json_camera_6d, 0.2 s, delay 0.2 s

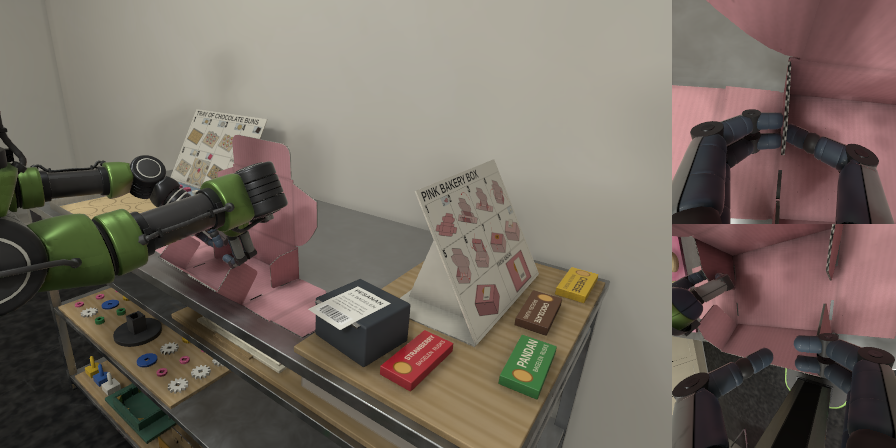R -216 55 852, -20 66 72, 73 59 -34, 20, tips 0 -19 130, 12 18 130, -12 18 131. L -278 50 1065, 38 60 70, 75 25 -61, 0, tips 0 7 128, 12 -8 130, -12 -8 129. Base. Camera 463, 2 -94 -35
{"right": {"position": [-0.216, 0.055, 0.852], "rotation": [0.651, -0.459, 0.605, 0.731, 0.592, -0.338], "gripper": 0.020, "thumb": [0.000, -0.019, 0.130], "index": [0.012, 0.018, 0.130], "middle": [-0.012, 0.018, 0.131]}, "left": {"position": [-0.278, 0.050, 1.065], "rotation": [0.544, -0.759, 0.358, 0.750, 0.248, -0.613], "gripper": 0.000, "thumb": [0.000, 0.007, 0.128], "index": [0.012, -0.008, 0.130], "middle": [-0.012, -0.008, 0.129]}, "base": [0.000, 0.000, 0.000]}

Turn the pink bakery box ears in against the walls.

{"right": {"position": [-0.186, 0.056, 0.886], "rotation": [0.652, -0.457, 0.605, 0.729, 0.597, -0.335], "gripper": 0.020, "thumb": [0.000, -0.019, 0.130], "index": [0.012, 0.018, 0.131], "middle": [-0.012, 0.018, 0.131]}, "left": {"position": [-0.279, 0.058, 1.067], "rotation": [0.548, -0.754, 0.363, 0.749, 0.249, -0.614], "gripper": 0.000, "thumb": [0.000, 0.002, 0.125], "index": [0.012, -0.002, 0.127], "middle": [-0.012, -0.001, 0.126]}, "base": [0.000, 0.000, 0.000]}
